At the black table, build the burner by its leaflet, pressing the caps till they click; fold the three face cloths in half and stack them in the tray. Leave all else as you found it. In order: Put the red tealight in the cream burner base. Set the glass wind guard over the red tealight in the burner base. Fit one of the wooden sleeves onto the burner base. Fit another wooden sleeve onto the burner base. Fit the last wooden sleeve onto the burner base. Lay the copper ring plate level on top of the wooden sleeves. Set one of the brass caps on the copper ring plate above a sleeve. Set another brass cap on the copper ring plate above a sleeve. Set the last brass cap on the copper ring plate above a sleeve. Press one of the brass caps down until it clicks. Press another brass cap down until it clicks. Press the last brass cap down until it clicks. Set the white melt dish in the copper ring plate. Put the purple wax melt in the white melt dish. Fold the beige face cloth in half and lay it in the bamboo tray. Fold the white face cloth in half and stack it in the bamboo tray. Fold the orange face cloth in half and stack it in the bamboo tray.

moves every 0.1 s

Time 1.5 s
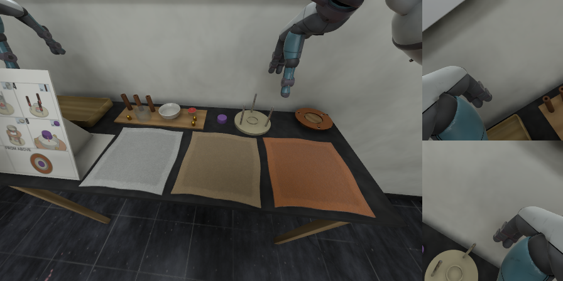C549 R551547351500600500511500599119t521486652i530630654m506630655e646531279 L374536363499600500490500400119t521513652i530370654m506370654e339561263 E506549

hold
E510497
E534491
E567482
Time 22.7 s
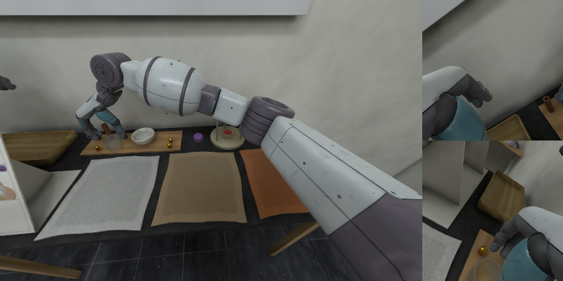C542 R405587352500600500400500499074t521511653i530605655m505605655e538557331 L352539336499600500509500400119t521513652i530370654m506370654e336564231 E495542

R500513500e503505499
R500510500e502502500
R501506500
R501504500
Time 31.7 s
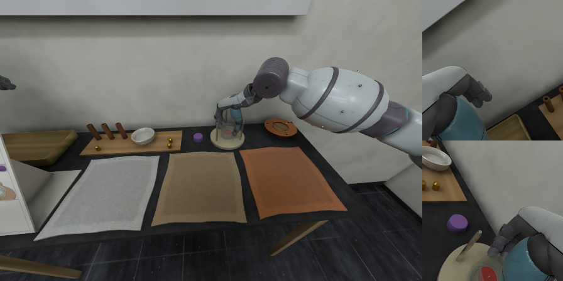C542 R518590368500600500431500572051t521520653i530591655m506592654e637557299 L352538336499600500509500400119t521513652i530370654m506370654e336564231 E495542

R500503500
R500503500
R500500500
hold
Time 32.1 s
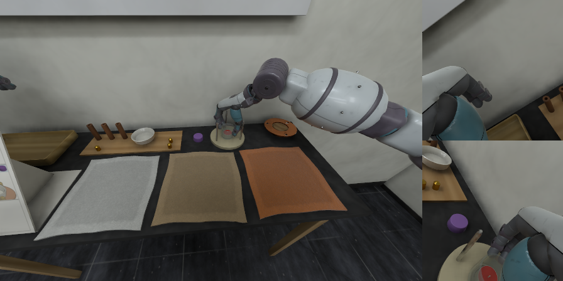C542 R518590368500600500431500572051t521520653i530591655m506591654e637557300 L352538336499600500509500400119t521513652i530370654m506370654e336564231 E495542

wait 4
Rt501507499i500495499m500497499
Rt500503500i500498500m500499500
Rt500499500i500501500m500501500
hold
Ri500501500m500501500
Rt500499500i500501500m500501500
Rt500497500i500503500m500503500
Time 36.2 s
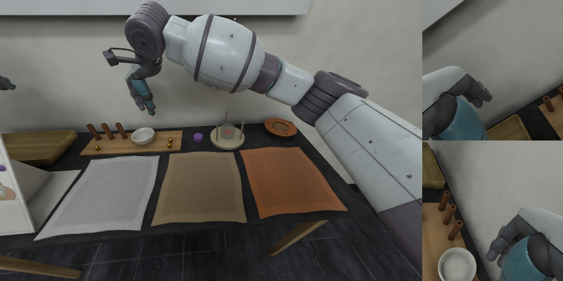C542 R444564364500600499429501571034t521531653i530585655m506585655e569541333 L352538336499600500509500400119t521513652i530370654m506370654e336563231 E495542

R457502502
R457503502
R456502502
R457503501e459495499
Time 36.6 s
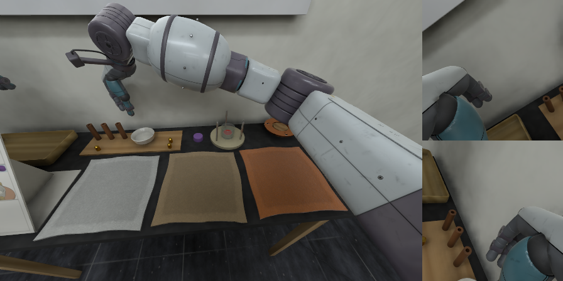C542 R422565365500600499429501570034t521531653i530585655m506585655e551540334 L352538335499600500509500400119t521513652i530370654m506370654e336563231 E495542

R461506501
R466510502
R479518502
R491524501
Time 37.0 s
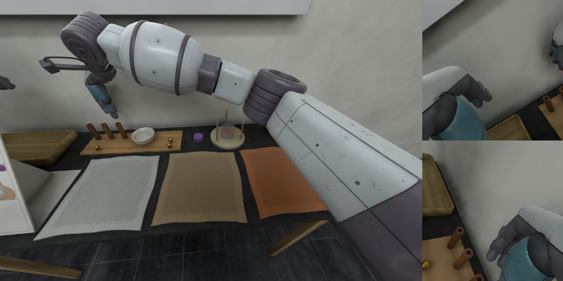C542 R408569366500600499429501570034t521531653i530585655m506585655e538541333 L352538335499600500509500400119t521513652i530370654m506370654e336563232 E495542

R499522501
R501515500
R501508500
hold
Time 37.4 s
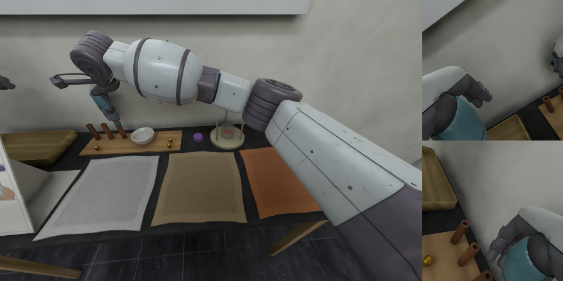C542 R407576366500600500429500570034t521531653i530585655m506585655e538545332 L352538335499600500509500400119t521513652i530370654m506370654e336563231 E495542

hold
hold
R500503500
R500506500e501499500
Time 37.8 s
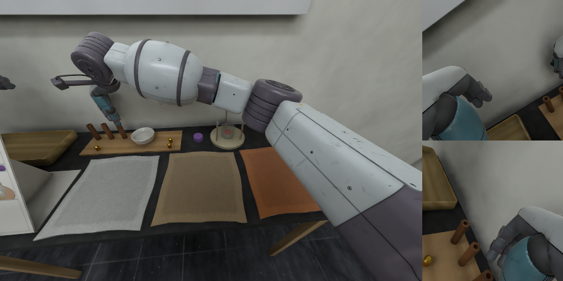C542 R407577366500600500429500571034t521531653i530585655m506585655e538545332 L352538335499600500509500400119t521513652i530370654m506370654e336563232 E495542

R500510500
R500512500
R500513499
R500511500
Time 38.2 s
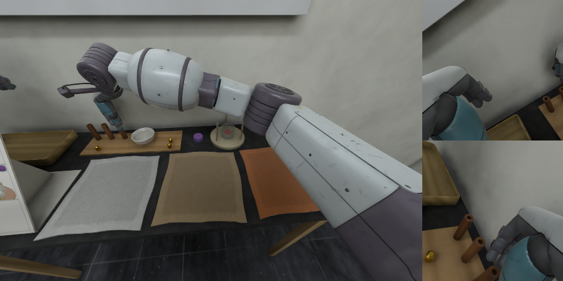C542 R407582366500600500429500570034t521531653i530585655m506585655e539548332 L352538336499600500509500400119t521513652i530370654m506370654e336564231 E495542

R500508500
R500505500
R500502500
hold
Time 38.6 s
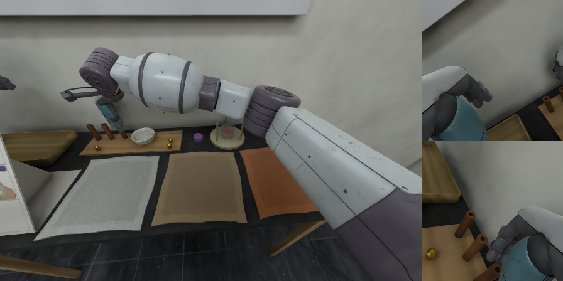C542 R407584366500600500429500571034t521531653i530585655m506585655e539549332 L352538336499600500509500400119t521513652i530370654m506370654e336564231 E495542

hold
Rt500502500i500497500m500498500
Rt500505500i500494500m500495500
Rt500505500i500494500m500495500
Rt500505500i500494500m500495500
Rt500505500i500494500m500495500
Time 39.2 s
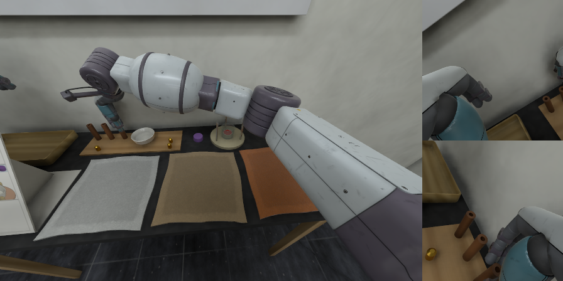C542 R407584366500600500429500571023t521536653i530578655m506580655e539549332 L352538336499600500509500400119t521513652i530370654m506370654e336564231 E495542

Rt500505500i500494500m500495500
Rt500505500i500493500m500495500
Rt500505500i500493500m500495500
Rt500500499i500497500m500495500
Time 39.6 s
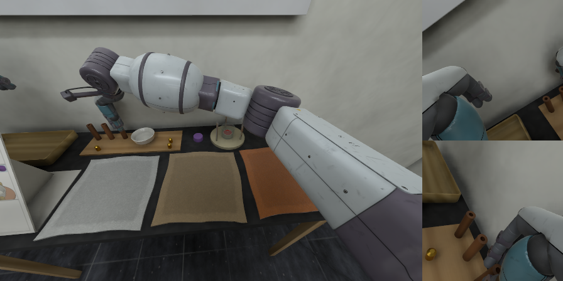C542 R407584366500600500429500571012t522540654i530571656m506574655e539549332 L352538336499600500509500400119t521513652i530370654m506370654e336564231 E495542

Rt500504498i500497498m500499499
Rt500508498i499496498
Rt501510498i499496498m500500499
Rm500498499
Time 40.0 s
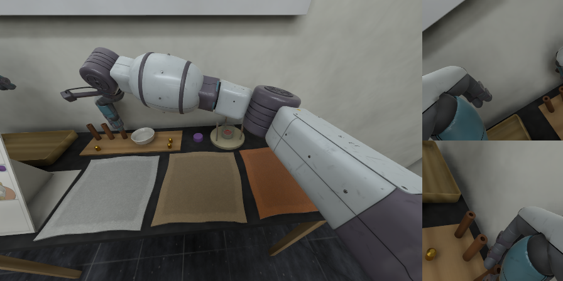C542 R407584366500600500429500570010t521542653i530570655m506574655e539549332 L352538336499600500509500400119t521513652i530370654m506370654e336564231 E495542

Rt501507498i500495498m500496498
hold
hold
R500491500t501508498
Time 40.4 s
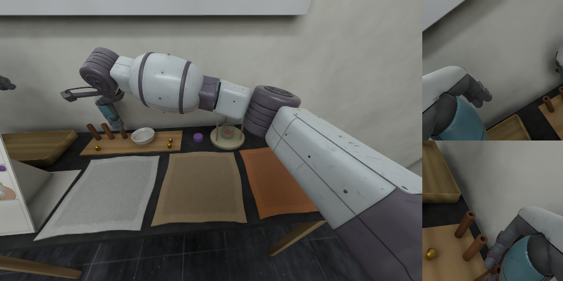C542 R407584366500600500429500570009t522542653i530569654m506574654e539549332 L352538336499600500509500400119t521513652i530370654m506370654e336564231 E495542

R500480500
R501469500
R504463499500500499500t500508498e500477501
R511465499e506476502
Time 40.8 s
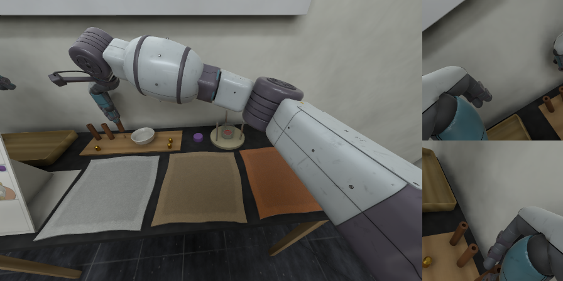C542 R408572366500600500429500570009t522542653i530569654m506574654e538543333 L352538336500600500509500400119t521513652i530370654m506370654e336564231 E495542

R520472499
R531482499
R539488498
R543491498e541499501
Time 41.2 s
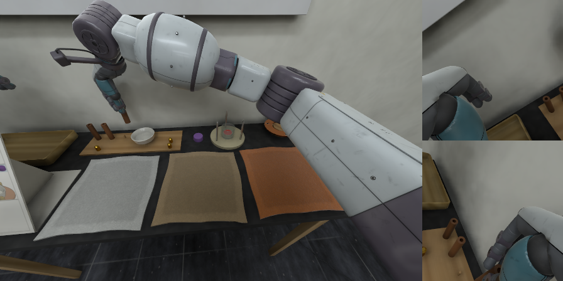C542 R420563365500600500429500571009t521542653i530569654m506574654e549539334 L352538335500600500509500400119t521513652i530370654m506370654e336564231 E495542

R543492497e541498500
R543492497e539499499
R543494498e541501497
R544492499
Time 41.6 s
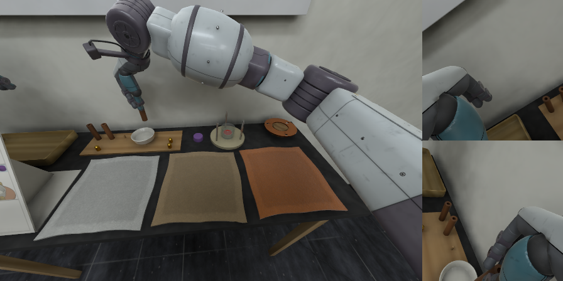C542 R439560364500600501429499571009t521542653i530569654m505574654e567539333 L352539336500600500509500400119t521513652i530370654m506370654e336564231 E495542

R544492498
R544493497
R543493497e538500492
R543492498e539497490
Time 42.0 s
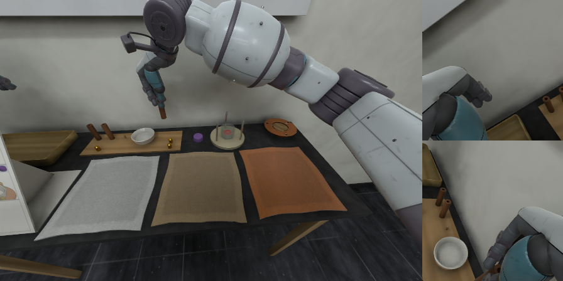C542 R456557363500600501429499571009t521542653i530569654m505574654e584540330 L352539336500600500509500400119t521513652i530370654m506370654e336564231 E495542

R543492498500500499500e537497489
R543492498e538498487
R543493498
R544494499
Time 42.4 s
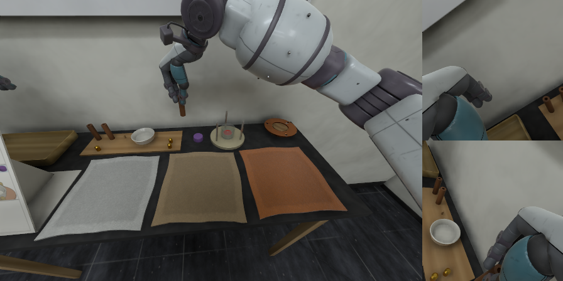C542 R477553362500600501429499570009t521542653i530569654m505574654e601539325 L352539336500600500509500400119t521513652i530370654m506370654e336564231 E495542

R544497499
R544498500
R544500500e535501480
R544500500e536501478
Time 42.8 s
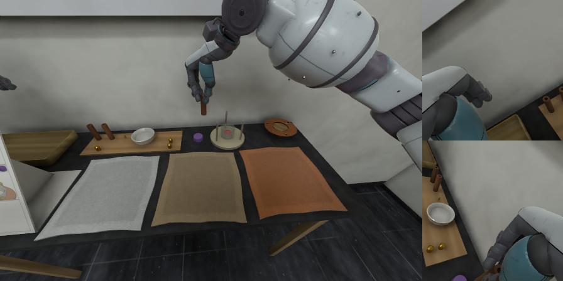C542 R496552361500600501429500571009t521542653i530569654m505574654e617541316 L352539336500600500509500400119t521513652i530370654m506370654e336564231 E495542

R544500499e534502477
R544500500e533503476
R544500500e533502474
R544500500e530501474
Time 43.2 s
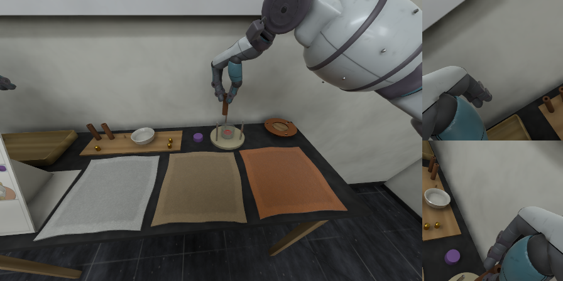C542 R515552361500600501429500570009t521542653i530569654m505574654e633542305 L352539336500600500509500400119t521513652i530370654m506370654e336564231 E495542

R542501500e528502474
R535503500e522503478
R525507500e516503483
R513511501
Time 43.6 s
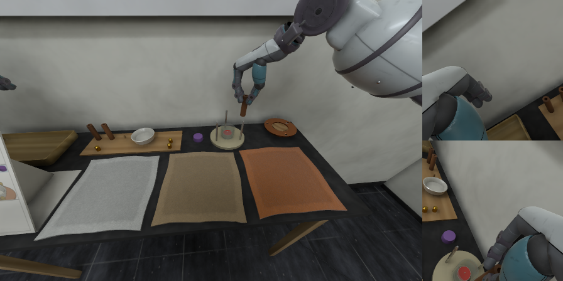C542 R531554361500600501429500570009t521542653i530569654m505574654e643543296 L352539336500600500509500400119t521513652i530370654m506370654e336564231 E495542

R504511500
R500507500
hold
hold
hold
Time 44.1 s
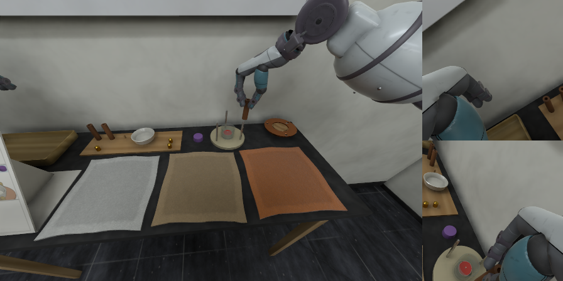C542 R532557361501600500429500570009t521542653i530569654m505574654e644545294 L352539336499600500509500400119t521513652i530370654m506370654e336564231 E495542

R500501500
R499503501
R499504501500500499500
R498504500
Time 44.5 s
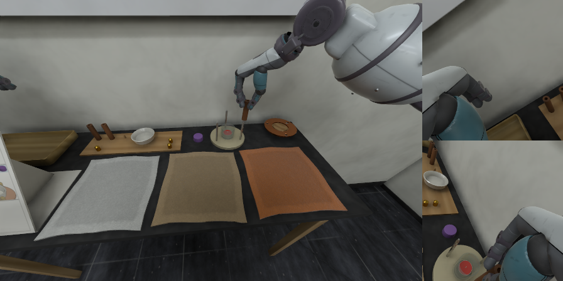C542 R532558361501600500429501571009t521542653i530569654m505574654e644545295 L352539336499600500509500400119t521513652i530370654m506370654e336564231 E495542

R498504500
R499505500
R500506500
R500506500
